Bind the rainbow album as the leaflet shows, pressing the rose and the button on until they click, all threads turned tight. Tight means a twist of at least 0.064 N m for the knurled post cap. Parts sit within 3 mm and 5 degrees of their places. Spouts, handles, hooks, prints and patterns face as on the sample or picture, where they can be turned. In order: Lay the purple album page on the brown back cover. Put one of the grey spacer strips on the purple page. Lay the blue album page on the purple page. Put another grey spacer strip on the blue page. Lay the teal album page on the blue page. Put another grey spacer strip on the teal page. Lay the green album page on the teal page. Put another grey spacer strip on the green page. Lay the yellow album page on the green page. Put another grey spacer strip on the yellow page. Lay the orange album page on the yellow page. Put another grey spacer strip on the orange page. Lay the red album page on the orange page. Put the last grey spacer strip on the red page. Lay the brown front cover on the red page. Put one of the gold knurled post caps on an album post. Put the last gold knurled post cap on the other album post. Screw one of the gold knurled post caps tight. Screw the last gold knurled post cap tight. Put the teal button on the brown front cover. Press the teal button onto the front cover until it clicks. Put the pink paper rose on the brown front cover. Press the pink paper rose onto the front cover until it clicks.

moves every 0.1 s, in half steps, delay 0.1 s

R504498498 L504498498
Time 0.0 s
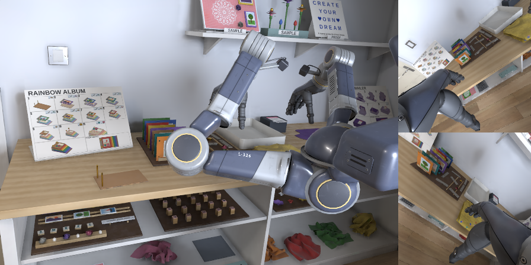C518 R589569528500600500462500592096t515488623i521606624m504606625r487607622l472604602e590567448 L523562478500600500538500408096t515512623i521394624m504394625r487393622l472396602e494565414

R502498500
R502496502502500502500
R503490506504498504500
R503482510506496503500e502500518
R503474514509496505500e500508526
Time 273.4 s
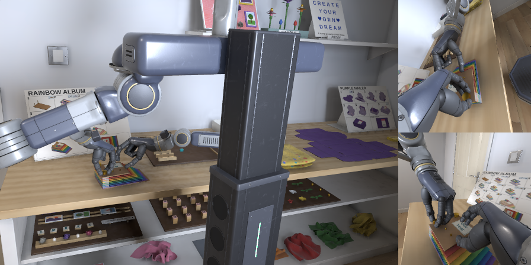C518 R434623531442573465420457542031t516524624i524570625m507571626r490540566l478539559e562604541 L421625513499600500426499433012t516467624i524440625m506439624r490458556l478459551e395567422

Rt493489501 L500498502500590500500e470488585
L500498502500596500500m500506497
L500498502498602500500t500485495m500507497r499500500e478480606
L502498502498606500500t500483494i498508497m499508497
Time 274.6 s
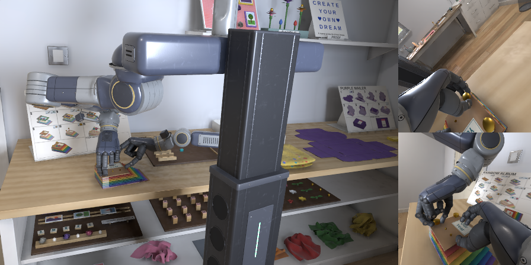C518 R434623531442573465420457542031t516524624i524570625m507571626r490540566l478539559e562604540 L421625513500600500492500600012t516467624i524441625m506440625r490457556l478458551e392549476

L504498500500540500500t498498499i500502499m500501499
L504498500500516502500t498494499i499504499m500503499r500500501l501500501
Lt499489497i499506498m500505498
Lt500483495i498509497m500508497
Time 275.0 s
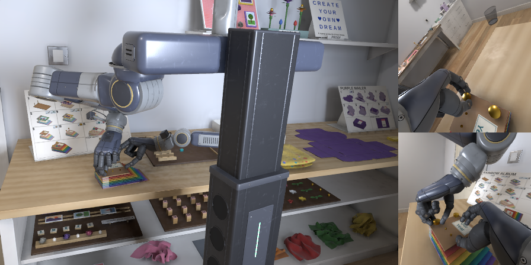C518 R434623531442573465420457542032t516524624i524570625m507571626r490540566l478539559e562604540 L421625513500600500517500599013t515468624i524440625m506439625r490457557l478458551e394545481

Rt493490501 Lt500484495
Lt500493498i499504499m500504499
L502500498500498500500t500501500i500499500m500499500
L502498498500492500500t500502500i500498500m500498500
L502498500500486500500t500503500i500497500m500497500
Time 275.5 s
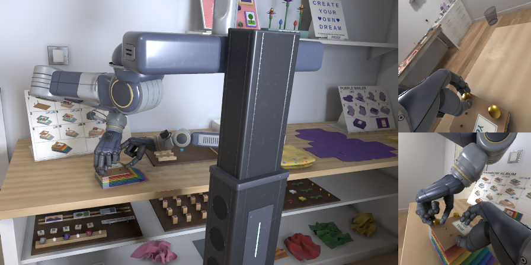C518 R434623531442573465420457542031t516524624i524570625m507571626r490540566l478539559e562604540 L421625513500600500515500599015t516469624i524440625m506438625r490457557l478458552e394546480

L502498500500470500500t500504500i500496500m500496500e497504494
L500494498500450500500t500507500i500492500m500494500r500500502l500501501
L498490498500428500500t499507500i500494500l500500503e485510463
Rt492489500 L500488498500406500500t499504500r500503504l500502505e481514449
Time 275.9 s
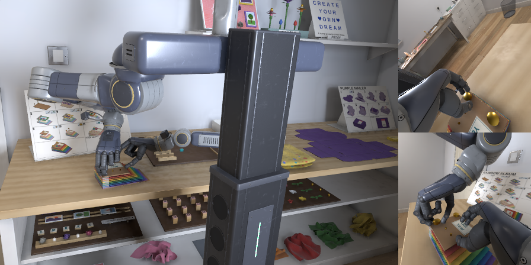C518 R434623531442573465420457542031t516524624i524570625m507571626r490540566l478539559e562604540 L421624513500600500485500599026t516474624i524433625m506433625r490457558l478459552e392547476

L500488500502394502500t500501500r500501503l500501503e480518436
L500492498500392500500t500499500e481518421
L500496498500392500500r500500502l501500502e484518409
L502496498502392500500r500500502e489516401
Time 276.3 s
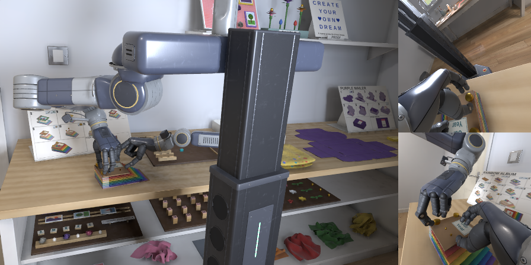C518 R434623531442573465420457542031t515524624i524570625m507571626r490540566l478539559e562604540 L421622513500600499418500558030t515476624i524431626m506431625r490459561l478460556e387551458

L502498498502392500500r500500502
L500498498500392500500r500500502l500500502e502506395
Rt493490501 L502500498500396500500r500500502
L502500500500402500500e515496406
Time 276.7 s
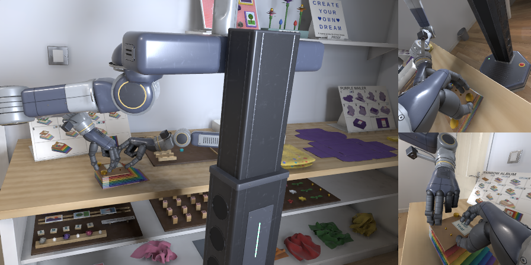C518 R434623531442573465420457542031t515524624i524570625m507571626r490540566l478539559e562605540 L421622513500600499402499478030t515476624i524431626m506431625r490459564l478460559e388553435

L502498500500410500500r500501501l501501501
L502498500500416502500r500501501e513468441
L502500500502422502500e508454461
L502500500502432500500r500500501
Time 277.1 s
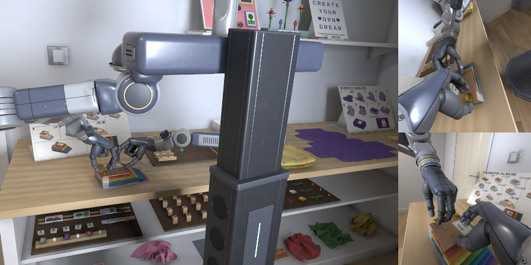C518 R434623531442573465420457542031t515524624i524570625m507571626r490540566l478539559e562604541 L421622513499600499432499426030t515476624i524431626m506431625r490460565l479461560e390549423

Re498500500 L502500500500440500500e501462492
L504498500500444500500e507504483
L504498500502444498500
L502500500502444500500
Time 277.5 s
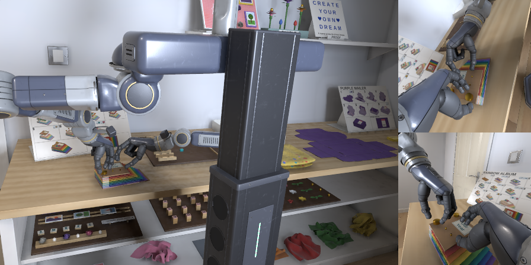C518 R434623531442573465420457542031t515524624i524570625m507571626r490540566l478539559e562604541 L421622513499600499474499403030t515476624i524431626m506431625r490460566l479461560e391543419

L500500500500442502500
L498500502500436502500
Rt494490501 L498502502500430500500
L500504502500422500500e533608535
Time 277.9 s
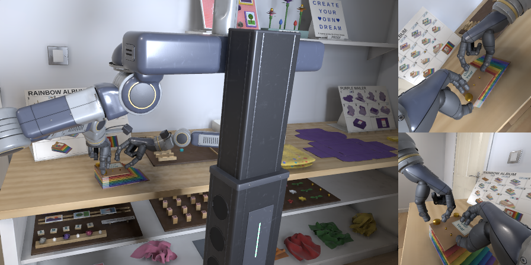C518 R434623531442573465420457542031t515524624i524570625m507571626r490540566l478539559e562604541 L421622513500600500525500403030t515476624i524431626m506431625r490460566l479461560e400569415

L500508500498418502500
L500512500498416502500
L500512500498416502500
Rt494489500 L502510500498430502500
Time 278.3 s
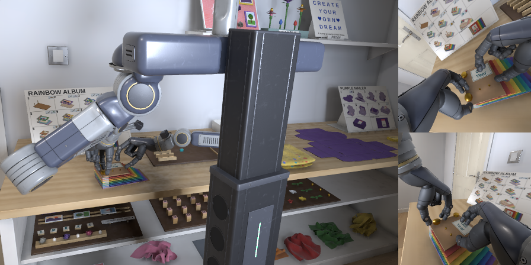C518 R434623531442573465420457542031t516524624i524570625m507571626r490540566l478539559e562604541 L421624513500600500572500431030t515476624i524431626m506431625r490460566l479461560e406586424

L504508500498448500500e529544558
L502504498498472500500
Rt493489501
hold
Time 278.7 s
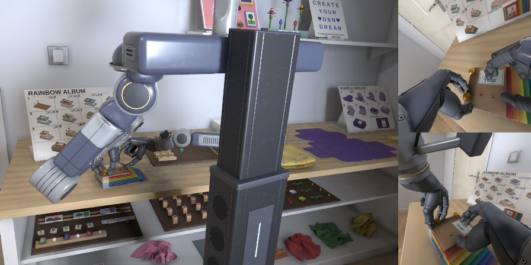C518 R434623531442573465420457542031t516524624i524570625m507571626r490540566l478539559e562604541 L421625513500600500594500465030t515476624i524431625m506431625r490460566l479461560e413597437

Li499500500
Lt500495500i500505500m500505500
L502500500500502500500
L502500500500506500500t500495500i500506500m500505500
L500500500500508500500t500496500i500505500m500505500
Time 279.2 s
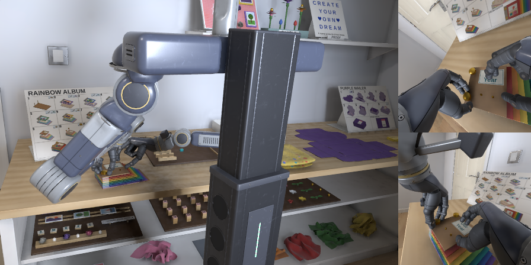C518 R434623531442573465420457542031t516524624i524570625m507571626r490540566l478539559e562604541 L421625513500600500593500464021t515472624i524435626m506435625r490460566l479461560e412597436

L500500498500510500500t500496500
L502500498500518500500t500497499i500502499m500501499
L500500500500528500500t501488496i499507497m500505497r500500498l500499498
L500500500500548500500t502478491i498512495m499510495r500500497l501500497
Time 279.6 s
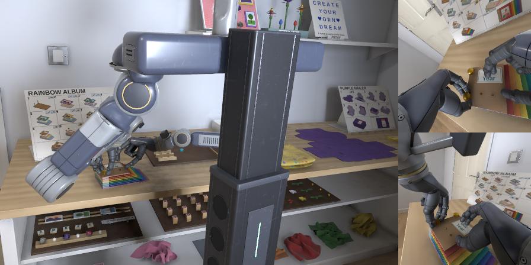C518 R434623531442573465420457542031t516524624i524570625m507571626r490540566l478539559e562604541 L421625513500600500588500453015t515469624i524438625m506438625r490460566l479461560e410593432

L500498500500566500500t503473489i497513495m499512495l501500497
L500498498500574500500t502474489r500500497l501500497e457414430
L500496498500576500500t501473489i498513496m500511495r500500497
L500496500500574498500t500474489l500500498
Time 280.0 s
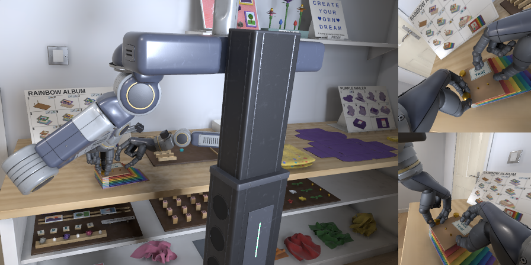C518 R434623531442573465420457542031t516524624i524570625m507571626r490540566l478539559e562604541 L421625513499600499561500421011t517466623i523440624m505441624r490460563l479461557e404581421

L500498500502568498500t500476489r500500497l500500498
L500498500502560500500t500478491i497511496m500509496l500500498
Rt493489500 L502498500500552500500t499482493i498508497m500507497r500499497l500499498
L502498500500546498500t498486495i498507498m500505498l500499498e466400527
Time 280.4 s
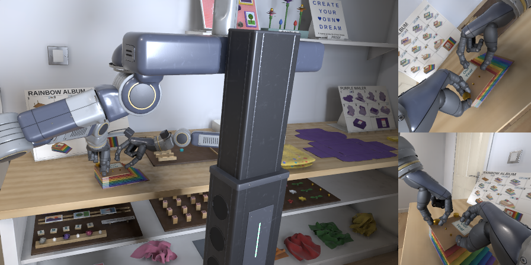C518 R434623531442573465420457542031t516524624i524570625m507571626r490540566l478539559e562604541 L421625513499600500509500400011t517466623i524441625m506440624r490460559l479461554e394556416

L502498500500540498500t498488496i499506498m500504498r500499498
L502498500500534500500t499489497i499505498r500499498l500499499
L500498500500532500500t499490497l500499499
Rt493489501 L500498500500532500500t499488496r499499499e489444535
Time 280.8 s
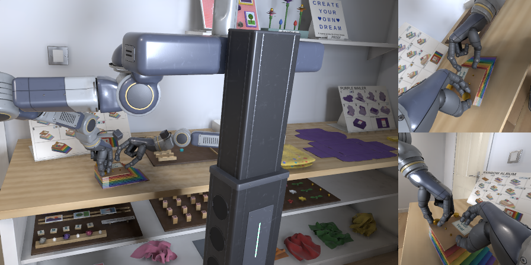C518 R434623531442573465420457542031t516524624i524570625m507571626r490540566l478539559e562604541 L421625513500600500482500402012t515467624i524441625m506439624r490459557l478460552e390541422

L500498500500534502500t500484494i498508497m500507497r499498499l500499499e497490512
L500498500500540500500t500481493i498509497m500508497
L502498500500546500500t500479492i498511496m500510496
L502498500500554500500t500478491
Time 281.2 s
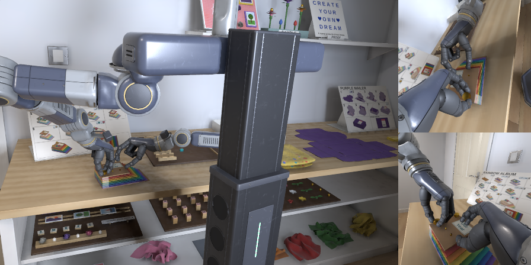C518 R434623531442573465420457542031t516524624i524570625m507571626r490540566l478539559e562605540 L421625513499600500457499410012t515466624i524440625m506440624r490457556l478458551e389537425

L502498500498562498500
L502498500498570498500t500479492e493542535
L502498500500576500500t501481493i498509497m500509496
L502498500500582500500e487512574
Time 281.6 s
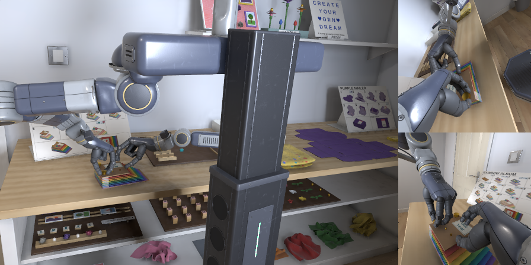C518 R434623531442573465420457542031t516524624i524570625m507571626r490540566l478539559e562604541 L421625513500600499421500439011t515466623i524441624m506440625r490457556l478458551e389549428

L504498500500588500500t500484494i498507498m500507497
L504498500500596502500t500486495e493502595
L502498500500604502500t500487495i498506498m500506497e498492607
L502498500498610502500t500487496i499505498m500505498
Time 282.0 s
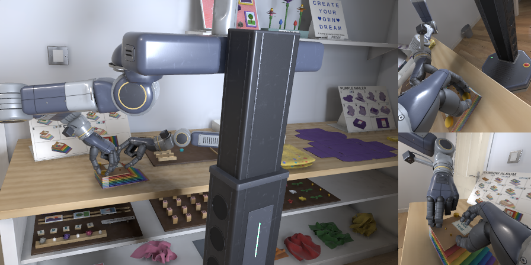C518 R434623531442573465420457542031t516524624i524570625m507571626r490540566l478539559e562604540 L421625513500600500400500501012t515467624i524441625m506440625r490457556l478458551e387551445

L502498500498612502500e514482613
L502498500500614500500t501483494i499507497m500507497e519466603
Rt492490501 L504498500500614500500t500481493i498508497m500508496
L504498500500610502500e525478572
